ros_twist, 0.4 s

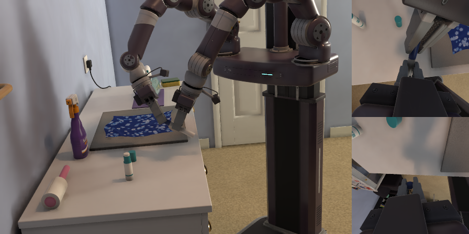R 504 -118 124, -7 51 -86, -72 -62 -31, 17. L 477 -73 105, 20 -36 -91, -86 -51 1, 16. Camera 1481 937 608, -67 -67 -32, -69 72 -8

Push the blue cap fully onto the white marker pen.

right_twist: {linear: {x: -0.001, y: 0.000, z: 0.000}, angular: {x: 0.00, y: 0.00, z: 0.01}}
right_gripper: {position: 0.059}
left_twist: {linear: {x: 0.000, y: 0.000, z: 0.000}, angular: {x: 0.00, y: 0.00, z: 0.00}}
left_gripper: {position: 0.000}
